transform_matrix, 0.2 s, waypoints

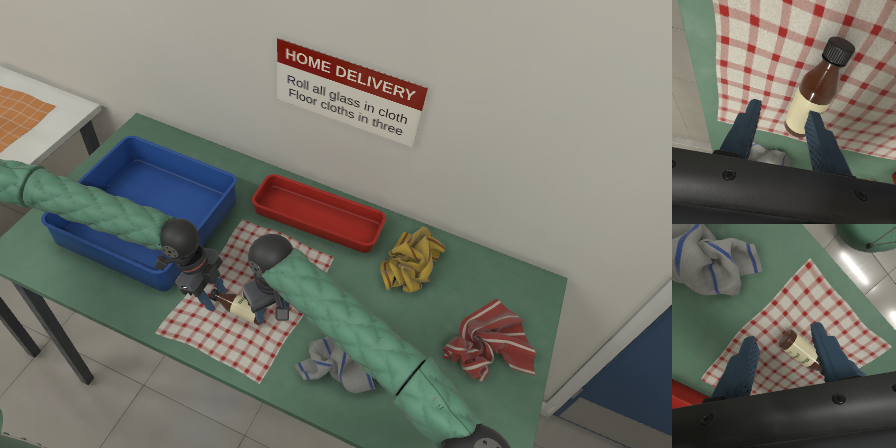R 625 -140 1071, 0 0 -100, -86 52 0, 52. L 642 36 957, 2 -36 -93, 100 9 -1, 44. Camera 115 -472 2140, 58 24 -78, 47 -88 8
right matrix: -0.516 -0.856 -0.001 0.625 -0.856 0.516 -0.003 -0.140 0.003 -0.001 -1.000 1.071; gripper: 0.052
left matrix: -0.089 0.996 0.024 0.642 0.930 0.092 -0.356 0.036 -0.356 -0.009 -0.934 0.957; gripper: 0.044

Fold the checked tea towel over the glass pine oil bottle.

right matrix: -0.388 -0.922 -0.003 0.610 -0.922 0.388 0.006 -0.132 -0.004 0.005 -1.000 1.039; gripper: 0.046
left matrix: -0.100 0.995 0.019 0.624 0.954 0.101 -0.281 0.051 -0.281 -0.010 -0.960 0.959; gripper: 0.042
